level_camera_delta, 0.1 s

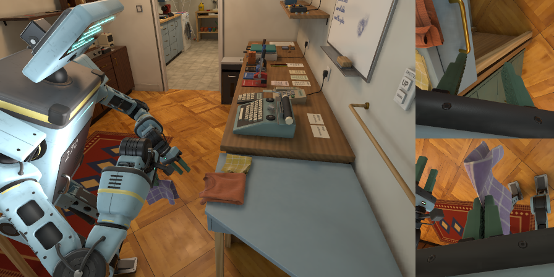R -204 577 620, 5 93 37, -12 37 -92, 3. L -137 723 846, 61 78 -15, -67 60 44, 49. Base. Camera 1459, -2 55 84, 100 4 0

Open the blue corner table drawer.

R500500500500500500497 L517513493491493489500 B500500500
